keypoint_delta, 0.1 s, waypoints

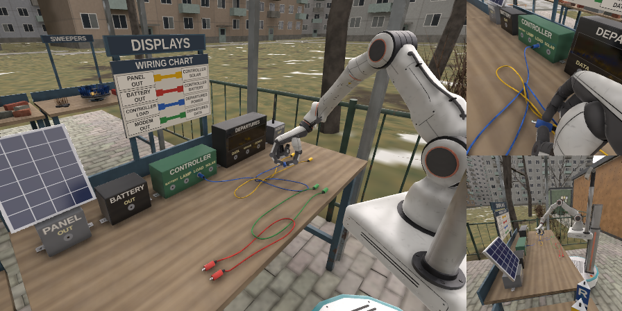R 228 546 985, -9 90 -43, -98 0 21, 0, tips 25 52 154, 26 82 156, 9 64 89, -14 61 80, -31 59 73. Base. Camera 594, 0 44 90, 100 1 0

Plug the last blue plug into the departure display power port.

R500500500499500500499500500t500503499i501498499m500499500r500500500l501500501 B512479500
